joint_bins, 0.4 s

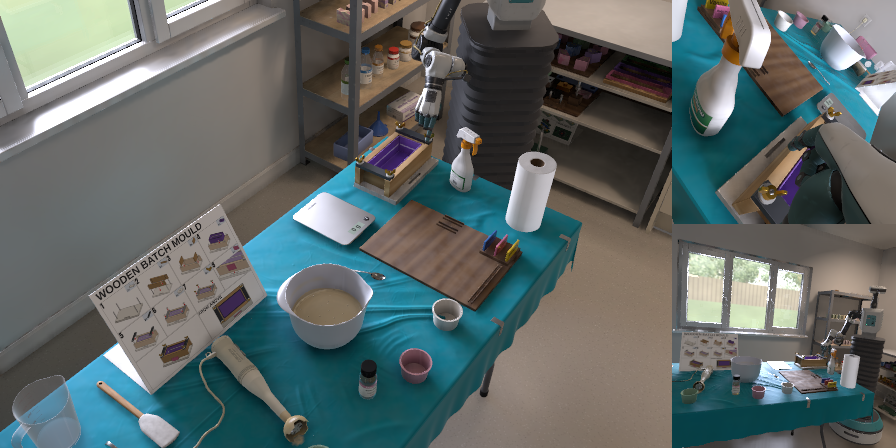R joints -8 21 122 4 -79 28, 394 -332 137, 0 0 -100, 95 -32 0, 71, tips 15 -12 123, 15 106 123, 6 43 76, -10 40 66, -22 39 59. Torso joints 407. Base. Camera 2297 -713 1434, -74 2 -67, 3 100 0

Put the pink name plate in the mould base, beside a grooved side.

126 137 129 138 129 127 153 128 136 130 127 120 130 128 128 128 128 128 128 128 128 128 128 128 128 128
